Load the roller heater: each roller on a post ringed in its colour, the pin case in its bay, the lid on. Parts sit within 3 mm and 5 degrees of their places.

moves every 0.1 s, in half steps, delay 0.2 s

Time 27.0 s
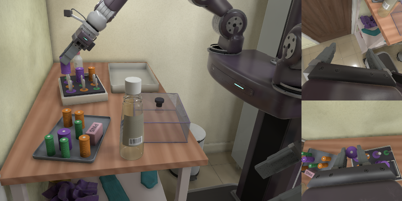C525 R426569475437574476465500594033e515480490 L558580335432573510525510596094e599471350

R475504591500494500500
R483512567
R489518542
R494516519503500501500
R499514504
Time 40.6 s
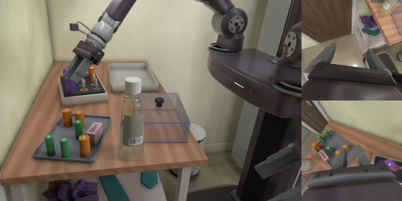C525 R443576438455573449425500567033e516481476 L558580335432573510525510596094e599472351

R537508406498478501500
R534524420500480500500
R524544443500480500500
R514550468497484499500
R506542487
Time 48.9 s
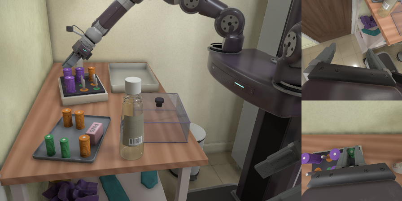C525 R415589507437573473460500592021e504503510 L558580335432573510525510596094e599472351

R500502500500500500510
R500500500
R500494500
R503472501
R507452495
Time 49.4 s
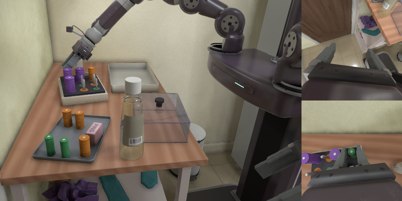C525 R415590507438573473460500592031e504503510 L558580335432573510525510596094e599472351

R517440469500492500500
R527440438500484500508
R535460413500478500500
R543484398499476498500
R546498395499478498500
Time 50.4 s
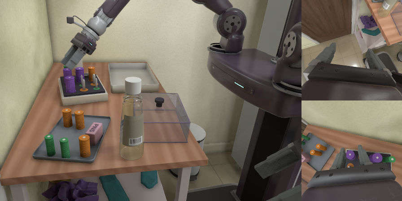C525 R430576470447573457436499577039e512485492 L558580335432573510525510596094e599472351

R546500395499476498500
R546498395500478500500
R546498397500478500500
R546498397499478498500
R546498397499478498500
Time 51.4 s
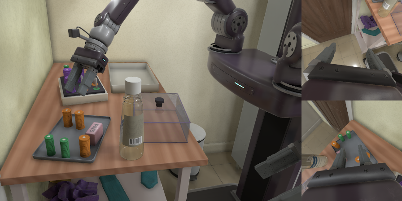C525 R454576412470574440410500544039e518484465 L558580335432573510525510596094e599472351

R535530420499480498500
R525550445500482500500
R515552469498488501500
R505542490498494501500
R501526502
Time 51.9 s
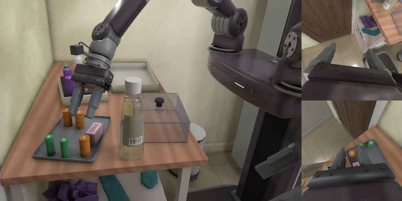C525 R463584390482575437404500527039e517494454 L558580335432573510525510596094e599472351

R499512504
R501506504
R501504502
hold
hold
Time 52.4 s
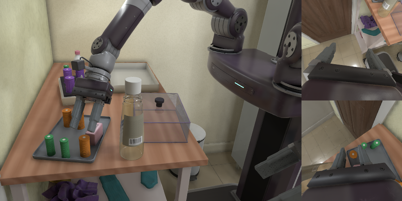C525 R463590390483575436403500526039e516498454 L558580335432573510525510596094e599472351

hold
hold
R501498504
hold
R501498504
R501498504
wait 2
R501510504
R501522504
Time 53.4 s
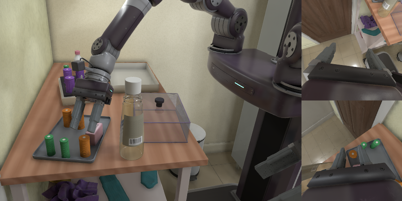C525 R463590390483575436403500526039e516498454 L558580335432573510525510596094e599472351

R499530503
R499532503
R501528502
R501520502
R503512501
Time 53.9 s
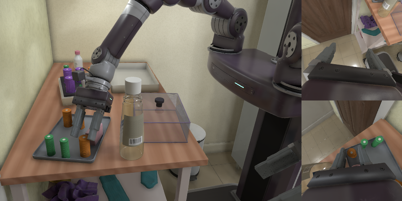C525 R463598390483575436403500526039e514504453 L558580335432573510525510596094e599472351

hold
hold
R501496502500500500483
hold
R501498504
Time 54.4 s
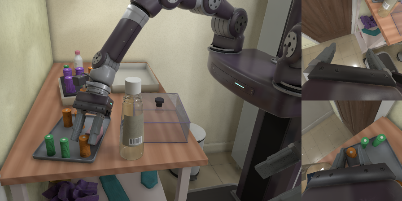C525 R463600390483575436403500526033e514505453 L558580335432573510525510596094e599472351

hold
R501494502
R501476502
R503454501
R503426503500502500500
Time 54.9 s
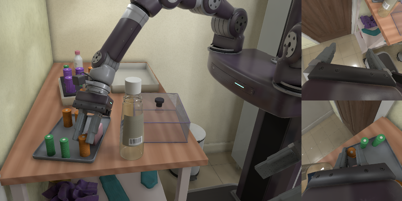C525 R463598390483575436403500526027e514504453 L558580335432573510525510596094e599472351

R501404508500506500500
R493398522500514500500
R486404539500522500500
R474428564500524500500
R465456587500526500500
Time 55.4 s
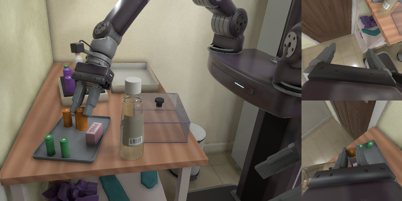C525 R461575394476575438407500536027e521486458 L558580335432573510525510596094e599472351

R459480599499526498500
R456494604500526500500
R457500606502528499500
R459500606502528499500
R459500606500528500500
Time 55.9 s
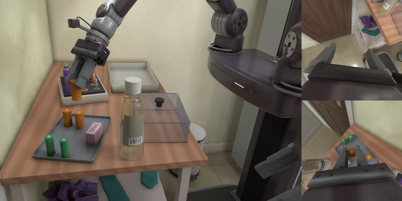C525 R450569420462575445418500557027e521478470 L558580335432573510525510596094e599472351

R459500606501526502500
R459498608501526502500
R459498606500526500500
R459498606500528500500
R459500606502528499500
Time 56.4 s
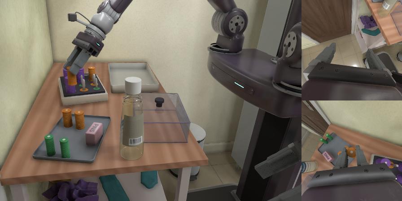C525 R439569448450574456434500575027e519478482 L558580335432573510525510596094e599472351

R461498605502526499500
R460498603500526500500
R462502598501526502500
R468508585501522502500
R478514559501514502500
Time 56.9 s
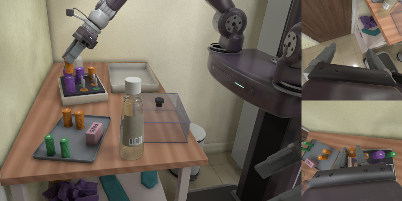C525 R428569476441575470455500589027e515480493 L558580335432573510525510596094e599472351

R489520534500506500500
R495518515
R499512504
R500506500
R502502499
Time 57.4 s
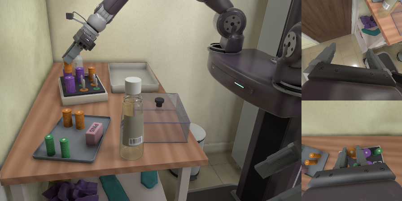C525 R424574484439575473460500592027e512484496 L558580335432573510525510596094e599472351

hold
hold
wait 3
R502500499
hold
hold
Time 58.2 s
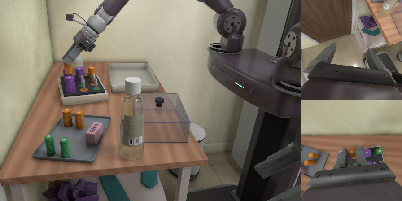C525 R424575484439575473460500592027e512485496 L558580335432573510525510596094e599472351

hold
R501506502
R501512504
R501518504
R501520502501500502500
R501532502
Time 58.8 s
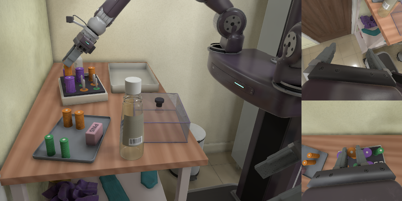C525 R424577484439575473460500592027e511487496 L558580335432573510525510596094e599472351

R501540502
R501540502
R500532500
R502522499
R501514502
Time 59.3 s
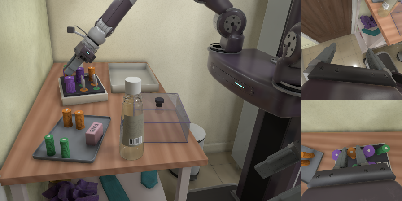C525 R424588484439575474460500592027e509494497 L558580335432573510525510596094e599472351

R501506502
hold
hold
R503500501500500500510
R503496501500500500509
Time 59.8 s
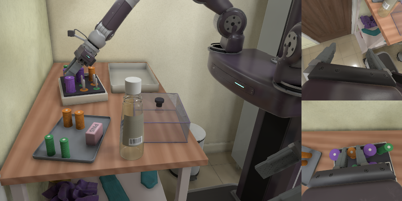C525 R424589484439575474460500592027e508495497 L558580335432573510525510596094e599472351

R503472501
R505452496500502500500
R515442471500510500500
R527442439499516498500
R537460417499520498500
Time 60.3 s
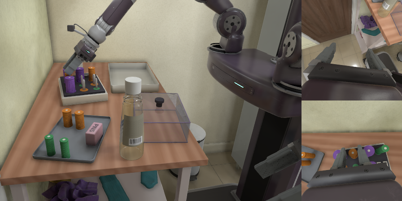C525 R426581482438575476463500593036e512488494 L558580335432573510525510596094e599472351

R541484405499522498500
R544498402499522498503
R546502401499522498500
R548502402499522498500
R548504402499522496500
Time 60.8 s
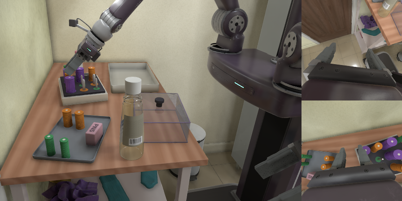C525 R436576457435575489483500599039e525487478 L558580335432573510525510596094e599472351

R547506403499520496500e531528443 Le499500498
R543512406499520498500
R536530422499520498500
R526550442499518498500
R515552469499512498500
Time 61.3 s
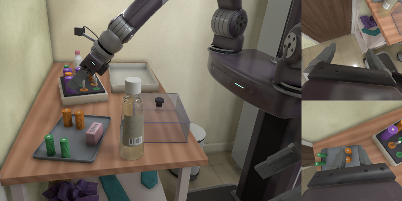C525 R447579431435576502503500600039e533496462 L558580335432573510525510596094e599472351

R507542489
R502526499
R501514504
R501506504
R501504502
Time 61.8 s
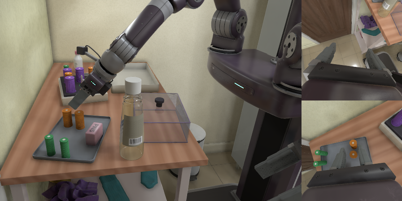C525 R449589427436577506509500600039e532504457 L558580335432573510525510596094e599471351

R501502502
hold
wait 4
R501498504
hold
hold
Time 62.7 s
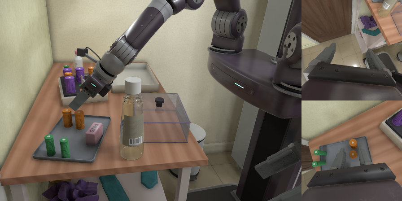C525 R449590427436577505508500600039e532505458 L558580335432573510525510596094e599472351

hold
R503510501
R504522501
R504530501
R503532501
R501528502
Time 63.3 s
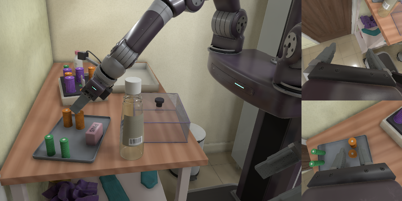C525 R449594427436577506509500600039e531508457 L558580335432573510525510596094e599471351

R501522502
R501512504
hold
hold
R501498502500500500483
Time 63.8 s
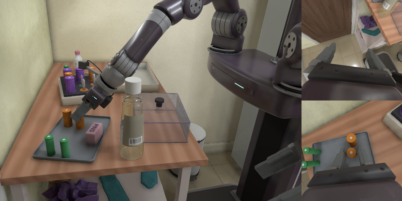C525 R449600427436577505508500600039e531512457 L558580335432573510525510596094e599471351

hold
hold
R503498501
R503494501
R501476502
R501452502
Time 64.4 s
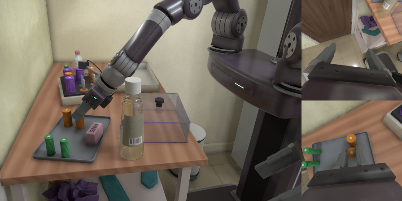C525 R450600427436577506508500600027e531512456 L558580335432573510525510596094e599472351

R501422504500498500500
R502400506500494500500
R497396522500486500500
R494406542500480500500
R488432570500476500500
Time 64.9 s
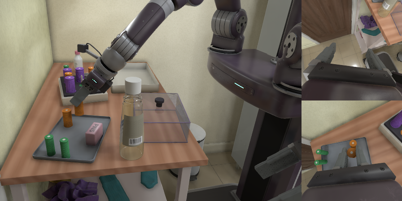C525 R449581427435576503505500600027e534496461 L558580335432573510525510596094e599472351

R484460593500476500500
R481482604500476500500
R482492606503476501500
R480496607503476501500
R480498607501476502500
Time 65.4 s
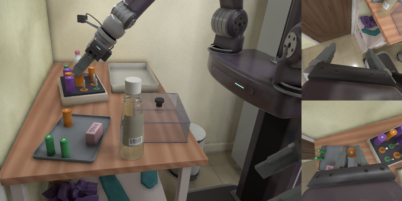C525 R445569449437577488482500598027e533480477 L558580335432573510525510596094e599472351

R485504601500478500500
R488506587500480500500
R492512562500488500500
R496516537501494502500
R497514516
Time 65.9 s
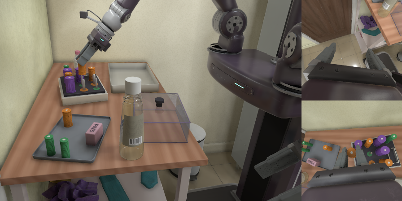C525 R441571475441577475462500593027e522474491 L558580335432573510525510596094e599472351

R499510504
R500506500
R500502500
R503500501
hold
